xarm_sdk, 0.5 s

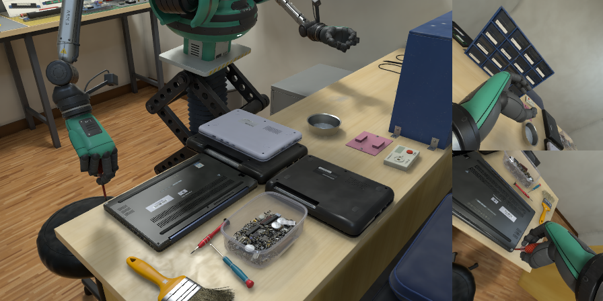R 138 -635 97, -19 -6 -98, 97 -16 -18, 10, tips 16 33 124, 24 59 125, 6 57 125, -10 43 56, -22 42 51. L 363 211 207, 37 -93 -2, -93 -36 -3, 42, tips 15 -18 124, 23 -75 126, 6 -75 125, -10 -40 66, -21 -39 60. Base. Camera 764 -1092 584, -47 72 -51, 84 54 -2
right.set_servo_cartesian([138.5, -635.1, 97.1, -169.7, 5.0, 81.6])
right.set_gripper_position(89)
right.move_thumb(15.8, 32.7, 124.1)
right.move_index(24.0, 58.9, 125.4)
right.move_middle(6.3, 56.6, 125.1)
right.move_ring(-9.8, 43.5, 55.8)
right.move_little(-21.6, 42.3, 50.5)
left.set_servo_cartesian([363.2, 211.3, 206.9, -122.9, -87.8, -125.7])
left.set_gripper_position(370)
left.move_thumb(14.5, -18.1, 124.5)
left.move_index(23.2, -74.8, 125.6)
left.move_middle(5.9, -74.9, 125.4)
left.move_ring(-10.2, -40.4, 66.1)
left.move_little(-21.4, -38.8, 59.6)
base.move(0.0, 0.0, 0.0)

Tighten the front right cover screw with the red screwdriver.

right.set_servo_cartesian([135.4, -632.3, 96.7, -170.4, 5.5, 146.4])
right.set_gripper_position(5)
right.move_thumb(17.9, 48.7, 119.0)
right.move_index(22.0, 47.9, 121.4)
right.move_middle(6.2, 54.4, 124.8)
right.move_ring(-9.9, 43.6, 55.7)
right.move_little(-21.2, 42.4, 50.5)
left.set_servo_cartesian([363.2, 211.3, 206.7, -123.2, -87.8, -125.4])
left.set_gripper_position(372)
left.move_thumb(14.6, -18.2, 124.5)
left.move_index(23.2, -74.9, 125.5)
left.move_middle(5.9, -75.0, 125.4)
left.move_ring(-10.2, -40.5, 65.6)
left.move_little(-21.1, -38.8, 59.6)
